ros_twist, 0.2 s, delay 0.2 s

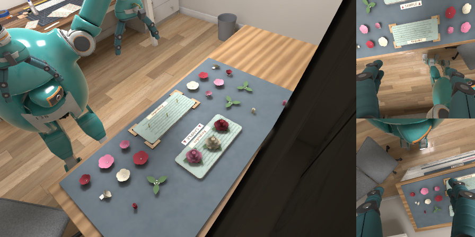R 304 19 309, 0 0 -100, 0 100 0, 126, tips 0 -75 146, 12 74 147, -12 74 147. L 338 365 326, 0 0 -100, 0 -100 0, 126, tips 0 75 145, 12 -74 147, -12 -74 147. Base. Camera 977 94 715, -54 34 -77, 60 80 -7

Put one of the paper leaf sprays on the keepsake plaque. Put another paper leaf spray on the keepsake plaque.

right_twist: {linear: {x: 0.000, y: 0.000, z: 0.000}, angular: {x: 0.00, y: 0.00, z: 0.00}}
right_gripper: {position: 0.126}
right_thumb: {thumb_x: 0.000, thumb_y: 0.000, thumb_z: 0.000}
right_index: {index_x: 0.000, index_y: 0.000, index_z: 0.000}
right_middle: {middle_x: 0.000, middle_y: 0.000, middle_z: 0.000}
left_twist: {linear: {x: 0.000, y: 0.000, z: 0.000}, angular: {x: 0.00, y: 0.00, z: 0.00}}
left_gripper: {position: 0.126}
left_thumb: {thumb_x: 0.000, thumb_y: 0.000, thumb_z: 0.000}
left_index: {index_x: 0.000, index_y: 0.000, index_z: 0.000}
left_middle: {middle_x: 0.000, middle_y: 0.000, middle_z: 0.000}
cmd_vel: {linear: {x: 0.009, y: 0.121}, angular: {z: 0.02}}
